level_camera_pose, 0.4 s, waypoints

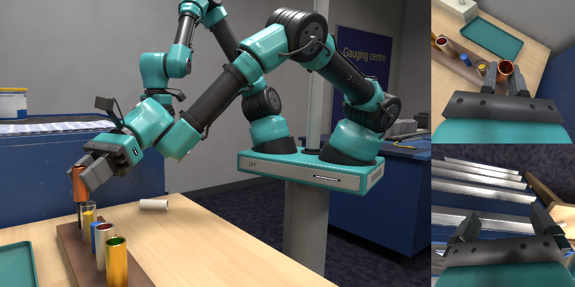R -188 107 945, 0 100 0, 82 0 -58, 94. L -230 148 504, -46 46 -76, -86 0 52, 24. Camera 257, 0 17 99, 100 -1 0
R453527486500600500582500442094 L442537376454546424414500552024

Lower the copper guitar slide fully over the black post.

L442544376454546424414500551014
